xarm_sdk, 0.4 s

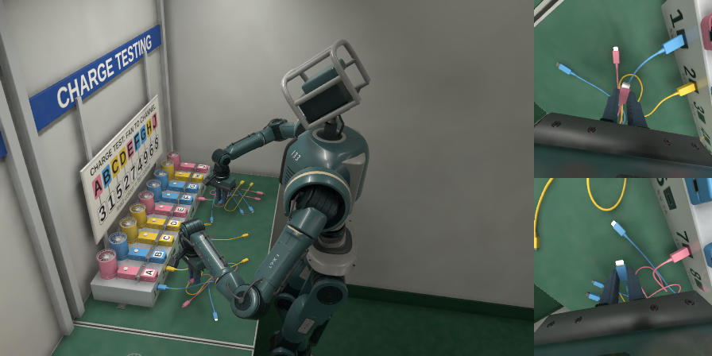R 416 -262 68, -1 -1 -100, 94 -33 0, 15. L 405 191 68, -1 0 -100, 74 -67 0, 15. Base. Camera 116 1105 1068, 7 -84 -53, -99 -12 6
right.set_servo_cartesian([415.8, -262.2, 68.4, -179.8, 0.7, 70.5])
right.set_gripper_position(114)
left.set_servo_cartesian([405.3, 191.0, 68.3, -179.8, 0.3, 47.9])
left.set_gripper_position(114)
base.move(0.0, 0.0, 0.0)

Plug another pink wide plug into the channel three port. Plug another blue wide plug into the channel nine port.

right.set_servo_cartesian([451.6, -373.8, 70.5, -180.2, 0.5, 32.3])
right.set_gripper_position(0)
left.set_servo_cartesian([457.4, 88.5, 68.1, -180.2, 0.6, 13.9])
left.set_gripper_position(0)
base.move(0.1, 0.0, 0.0)
